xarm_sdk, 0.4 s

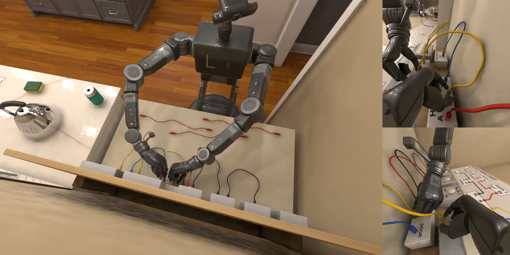R 737 -151 137, 71 30 -64, -1 91 42, 9, tips 15 30 125, 16 64 126, 7 44 74, -10 40 66, -21 39 60. L 735 -99 41, 71 -16 -69, 0 97 -23, 9, tips 14 -29 124, 15 -64 125, 6 -43 74, -10 -40 66, -22 -39 59. Base. Camera 840 58 1013, -39 -14 -91, -24 97 -4
right.set_servo_cartesian([737.2, -150.7, 136.9, 146.5, 40.1, 157.4])
right.set_gripper_position(82)
right.move_thumb(14.6, 29.7, 124.6)
right.move_index(15.6, 64.2, 125.6)
right.move_middle(6.6, 43.7, 74.2)
right.move_ring(-9.7, 40.3, 65.8)
right.move_little(-21.4, 39.2, 59.5)
left.set_servo_cartesian([734.7, -99.1, 40.9, -161.7, 43.8, -167.2])
left.set_gripper_position(81)
left.move_thumb(14.4, -29.4, 124.2)
left.move_index(15.2, -64.0, 125.2)
left.move_middle(6.4, -43.3, 73.8)
left.move_ring(-10.0, -40.2, 66.1)
left.move_little(-21.5, -39.0, 59.4)
base.move(0.0, 0.0, 0.0)

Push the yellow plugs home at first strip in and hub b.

right.set_servo_cartesian([737.0, -150.7, 136.8, 146.6, 39.9, 157.5])
right.set_gripper_position(18)
right.move_thumb(14.6, 35.7, 124.6)
right.move_index(15.7, 58.2, 125.6)
right.move_middle(6.5, 43.1, 73.7)
right.move_ring(-9.7, 40.4, 65.0)
right.move_little(-21.3, 38.9, 59.7)
left.set_servo_cartesian([734.5, -98.7, 40.7, -161.8, 43.6, -167.4])
left.set_gripper_position(35)
left.move_thumb(14.4, -34.4, 124.2)
left.move_index(15.3, -59.9, 125.2)
left.move_middle(5.8, -43.2, 73.6)
left.move_little(-21.2, -38.7, 59.5)
base.move(0.2, 0.0, 0.0)
